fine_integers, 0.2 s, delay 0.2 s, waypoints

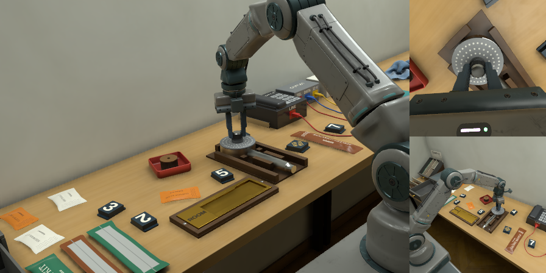R 663 -153 73, 0 -1 -100, -55 -83 1, 27. Camera -254 667 571, 74 -56 -38, -63 -77 -8
66328,-15257,7348,30021,-9039,33,2703

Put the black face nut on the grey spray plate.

66314,-15053,7144,23339,-20986,32,2199
